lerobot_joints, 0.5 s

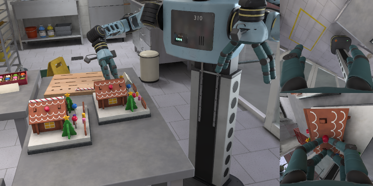R joints 118 123 -126 136 -74 70 -48, 307 -273 125, 20 62 -76, -42 -64 -64, 9, tips 19 -15 130, 19 11 130, -19 7 131, -19 -4 131. L joints 108 80 -78 120 -71 113 -46, 358 327 301, 0 0 -100, 0 -100 0, 112, tips 19 66 131, 19 -66 131, -19 -66 131, -19 66 131. Torso joints 675. Base. Camera 1050 604 563, -66 -63 -41, -68 73 -4
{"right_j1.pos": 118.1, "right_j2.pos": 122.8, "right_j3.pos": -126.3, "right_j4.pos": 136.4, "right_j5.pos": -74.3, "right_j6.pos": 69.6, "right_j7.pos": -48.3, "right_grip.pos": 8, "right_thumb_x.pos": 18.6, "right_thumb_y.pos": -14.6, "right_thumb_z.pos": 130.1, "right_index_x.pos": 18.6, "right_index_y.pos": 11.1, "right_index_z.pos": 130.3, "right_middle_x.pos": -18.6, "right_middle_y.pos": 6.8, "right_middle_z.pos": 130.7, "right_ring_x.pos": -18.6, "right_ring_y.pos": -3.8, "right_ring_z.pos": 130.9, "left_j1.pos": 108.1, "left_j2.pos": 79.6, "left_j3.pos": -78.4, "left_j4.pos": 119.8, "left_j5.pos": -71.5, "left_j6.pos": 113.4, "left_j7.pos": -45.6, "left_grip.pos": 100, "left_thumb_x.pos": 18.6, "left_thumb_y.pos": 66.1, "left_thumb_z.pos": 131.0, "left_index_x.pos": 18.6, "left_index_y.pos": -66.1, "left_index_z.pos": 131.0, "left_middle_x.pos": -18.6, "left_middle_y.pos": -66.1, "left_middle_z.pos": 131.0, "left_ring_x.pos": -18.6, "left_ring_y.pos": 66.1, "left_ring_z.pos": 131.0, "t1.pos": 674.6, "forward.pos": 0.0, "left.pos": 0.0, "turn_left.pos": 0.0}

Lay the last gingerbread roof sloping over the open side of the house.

{"right_j1.pos": 118.1, "right_j2.pos": 122.6, "right_j3.pos": -126.5, "right_j4.pos": 136.2, "right_j5.pos": -74.2, "right_j6.pos": 69.5, "right_j7.pos": -48.3, "right_grip.pos": 26, "right_thumb_x.pos": 18.7, "right_thumb_y.pos": -27.0, "right_thumb_z.pos": 130.5, "right_index_x.pos": 18.6, "right_index_y.pos": 22.8, "right_index_z.pos": 130.7, "right_middle_x.pos": -18.6, "right_middle_y.pos": 23.1, "right_middle_z.pos": 131.2, "right_ring_x.pos": -18.6, "right_ring_y.pos": -21.0, "right_ring_z.pos": 131.4, "left_j1.pos": 108.1, "left_j2.pos": 79.5, "left_j3.pos": -78.4, "left_j4.pos": 119.8, "left_j5.pos": -71.5, "left_j6.pos": 113.5, "left_j7.pos": -45.6, "left_grip.pos": 100, "left_thumb_x.pos": 18.6, "left_thumb_y.pos": 66.1, "left_thumb_z.pos": 131.0, "left_index_x.pos": 18.6, "left_index_y.pos": -66.1, "left_index_z.pos": 131.0, "left_middle_x.pos": -18.6, "left_middle_y.pos": -66.1, "left_middle_z.pos": 131.0, "left_ring_x.pos": -18.6, "left_ring_y.pos": 66.2, "left_ring_z.pos": 131.0, "t1.pos": 674.5, "forward.pos": -0.1, "left.pos": 0.0, "turn_left.pos": 0.0}
